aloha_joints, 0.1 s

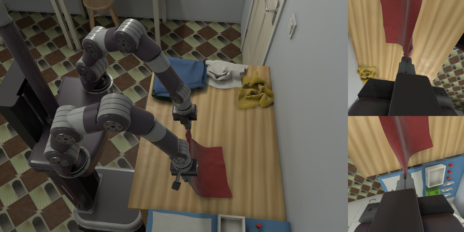R joints -4 24 29 94 -1 24 -86, 485 -165 1032, 16 0 -99, 99 0 16, 5. L joints -18 25 23 98 -8 25 -64, 468 68 1048, 17 0 -99, -99 -1 -17, 3. Torso joints 826. Base. Camera 490 -632 2140, -7 56 -83, 99 11 -1
[-0.319, 0.436, 0.399, 1.711, -0.132, 0.440, -1.125, 0.03, -0.062, 0.422, 0.500, 1.646, -0.021, 0.416, -1.495, 0.06, 0.826, 0.000, 0.000, 0.000]

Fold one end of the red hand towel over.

[-0.327, 0.451, 0.427, 1.743, -0.086, 0.433, -1.156, 0.02, -0.062, 0.439, 0.523, 1.669, -0.006, 0.423, -1.507, 0.07, 0.826, 0.000, 0.000, 0.000]
